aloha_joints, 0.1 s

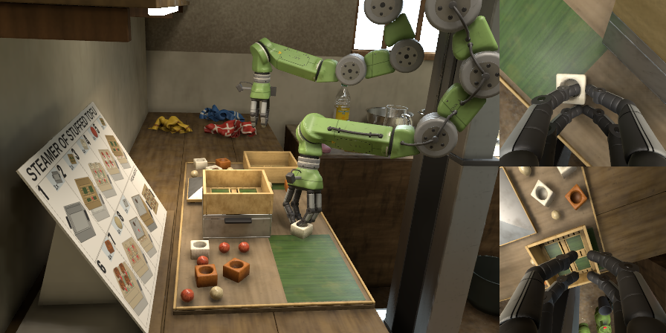R joints 25 -32 91 44 133 129 -145, 423 -362 973, 0 0 -100, -29 -96 0, 12, tips 18 -14 147, 18 14 146, -18 14 147, -18 -14 147. L joints -29 -33 47 76 129 111 -55, 363 117 818, 11 24 -96, 67 -73 -10, 3, tips 18 10 146, 18 -10 147, -18 -7 146, -18 7 146. Torso joints 805. Base. Camera 643 1201 1369, -11 -93 -34, -99 11 4
[-0.505, -0.574, 0.817, 1.332, 2.245, 1.941, -0.967, 0.03, 0.018, 0.010, 0.146, 0.018, -0.010, 0.147, -0.018, -0.007, 0.146, -0.018, 0.007, 0.146, 0.445, -0.558, 1.581, 0.775, 2.327, 2.252, -2.532, 0.10, 0.018, -0.014, 0.147, 0.018, 0.014, 0.146, -0.018, 0.014, 0.147, -0.018, -0.014, 0.147, 0.805, 0.000, 0.000, 0.000]

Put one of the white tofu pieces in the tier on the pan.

[-0.505, -0.581, 0.834, 1.340, 2.233, 1.964, -0.984, 0.00, 0.018, 0.007, 0.145, 0.018, -0.004, 0.145, -0.018, -0.004, 0.145, -0.018, 0.005, 0.145, 0.445, -0.559, 1.581, 0.775, 2.327, 2.252, -2.532, 0.10, 0.018, -0.014, 0.147, 0.018, 0.015, 0.147, -0.018, 0.015, 0.147, -0.018, -0.015, 0.147, 0.805, 0.000, 0.000, 0.000]
